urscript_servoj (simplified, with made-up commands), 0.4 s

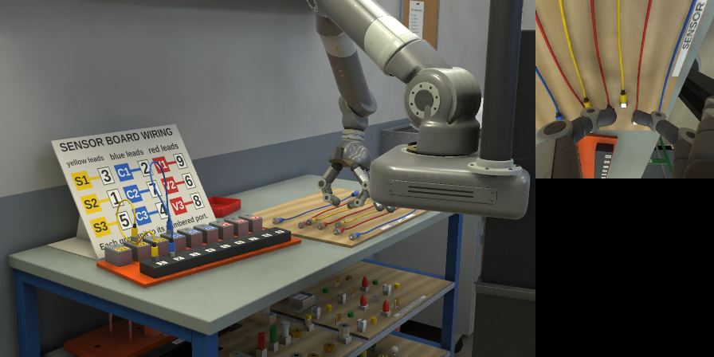R joints 22 50 -42 110 35 65 80, 359 -352 66, 4 25 -97, -97 25 2, 24, tips 0 -25 158, 30 125 157, 0 22 160, -30 124 157. Torso joints 865. Base. Camera -159 1385 506, 38 -90 -20, -92 -39 1
servoj([0.3876, 0.8789, -0.7290, 1.9161, 0.6105, 1.1398, 1.4039])
rq_move(215)
set_thumb([0.000, -0.025, 0.158])
set_index([0.030, 0.125, 0.157])
set_middle([0.000, 0.022, 0.160])
set_ring([-0.030, 0.124, 0.157])
set_torso([0.865])
set_base([0.000, 0.000, 0.0000])

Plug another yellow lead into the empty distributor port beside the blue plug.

servoj([0.3975, 0.9002, -0.7107, 1.9063, 0.6180, 1.1242, 1.3773])
rq_move(216)
set_index([0.030, 0.124, 0.157])
set_middle([0.000, 0.023, 0.160])
set_ring([-0.030, 0.125, 0.157])
